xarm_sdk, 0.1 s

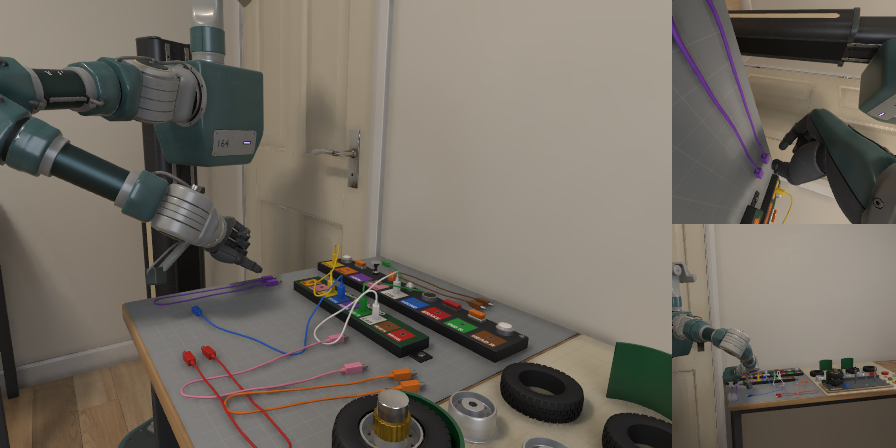R 278 -123 37, 36 71 -61, -89 45 0, 7, tips 15 31 125, 15 63 125, 7 43 74, -10 40 66, -21 39 59. Base. Camera 810 -708 293, -50 84 -21, 86 52 3
arm.set_servo_cartesian([278.5, -122.8, 36.6, -179.7, 52.6, -116.5])
arm.set_gripper_position(60)
arm.move_thumb(15.1, 31.3, 124.8)
arm.move_index(15.3, 62.7, 125.4)
arm.move_middle(6.6, 43.4, 73.9)
arm.move_ring(-10.3, 40.4, 65.9)
arm.move_little(-21.3, 39.4, 59.3)
base.move(0.0, 0.0, 0.0)

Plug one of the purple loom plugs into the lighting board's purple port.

arm.set_servo_cartesian([279.6, -120.4, 35.4, -179.7, 52.6, -116.5])
arm.set_gripper_position(57)
arm.move_thumb(15.3, 31.3, 124.8)
arm.move_index(15.2, 62.4, 125.3)
arm.move_middle(5.8, 43.2, 73.5)
arm.move_ring(-10.3, 40.5, 65.9)
arm.move_little(-21.6, 39.4, 58.6)
